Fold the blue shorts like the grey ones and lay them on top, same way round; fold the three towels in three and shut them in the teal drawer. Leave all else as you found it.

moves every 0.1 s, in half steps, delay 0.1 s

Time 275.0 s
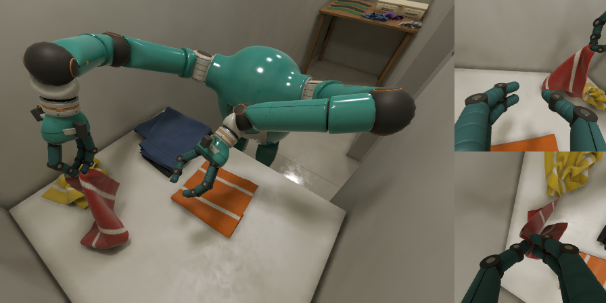C550 R411594321481593469530536588000t500492646i512507646m488508646e414565408 L471612319433541438429492570036t500527645i512474646m488474647e575561329

R512430511485506507500 L496504534488502504500
R512434511487506505500 L496506531489502502500
R511436512487506505500 L495506528489502502500
R511438512487506505500 L495506528491502503500
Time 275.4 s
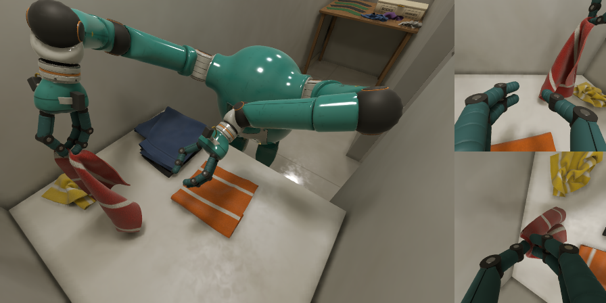C550 R413579323476588460533546583000t500492646i512507646m488508646e415559412 L470613326431534436431496572036t500527645i512474646m488474647e569562329

R510444514489506505500 L496504527491502503500
R509452511491506503500 L497502522491502503500
R505470506 L498502513
hold
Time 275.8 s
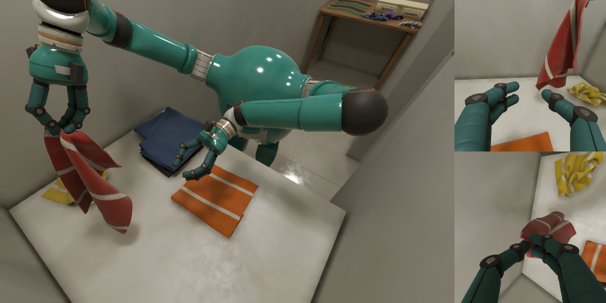C550 R415567326471584454534554577000t500492646i512507646m488508646e417556414 L470614332429528435432500573036t500527645i512474646m488474647e564563330

L498500499
R500500500
R500500500499500502500
hold
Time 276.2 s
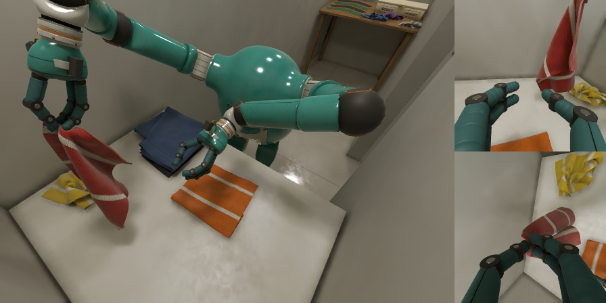C550 R415567326471584454534554577000t500492646i512507646m488508646e417555414 L469614332429527435432500573036t500527645i512474646m488474647e564563330

hold
hold
hold
hold
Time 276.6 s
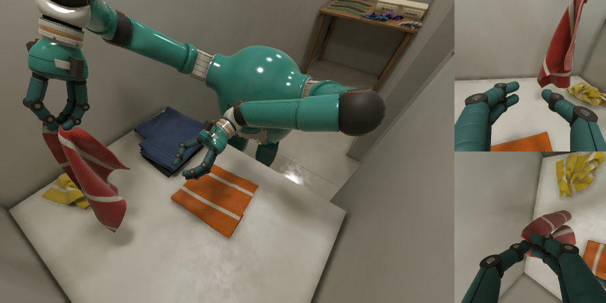C550 R415567326471584454534554577000t500492646i512507646m488508646e417555414 L469614332429527435432500573036t500527645i512474646m488474647e564563330

hold
hold
hold
hold
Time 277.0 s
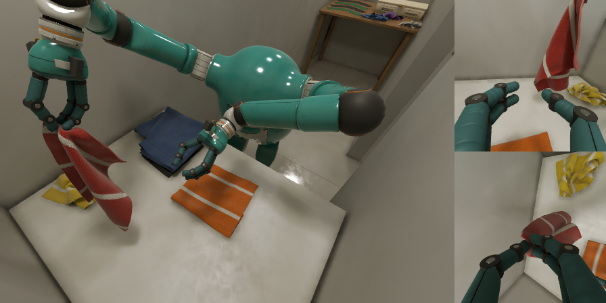C550 R415567326471584454534554577000t500492646i512507646m488508646e417556414 L469614332429527435432500573036t500527645i512474646m488474647e564563330

hold
hold
hold
hold
